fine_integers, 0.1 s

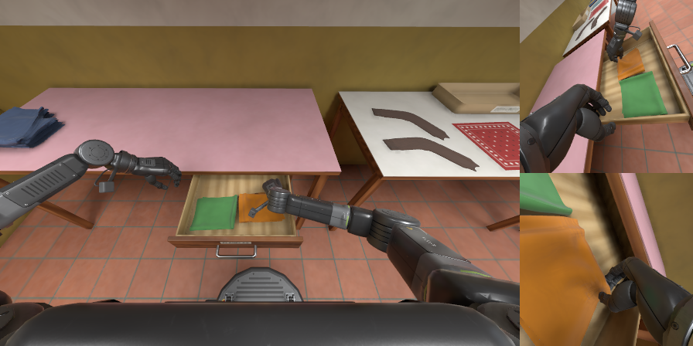R 468 -61 729, 18 -30 -94, 91 42 4, 7, tips 15 36 124, 21 57 124, 4 58 125, -12 53 122, -28 55 110. L 417 323 893, 2 -3 -100, -40 91 -4, 21, tips 15 -29 124, 21 -65 125, 4 -65 125, -13 -65 121, -28 -67 109. Base. Head 0 52. Camera 75 2 1413, 61 0 -80, 0 -100 0
46815,-6097,72888,15189,23698,-2273,683,1492,3567,12359,2091,5704,12447,405,5795,12474,-1243,5301,12176,-2754,5514,10962,41670,32272,89262,-6433,30647,-585,2142,1513,-2852,12421,2107,-6518,12518,406,-6470,12516,-1260,-6522,12148,-2788,-6703,10890,0,0,0,2,9011

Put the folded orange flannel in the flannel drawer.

46965,-6230,73400,15195,23692,-2295,822,1492,3467,12459,2101,5778,12474,404,5775,12473,-1244,5293,12177,-2754,5507,10962,41672,32279,89267,-6435,30649,-587,2138,1510,-2860,12421,2110,-6523,12517,419,-6465,12469,-1272,-6559,12129,-2827,-6787,10957,-7,1,0,17,9001
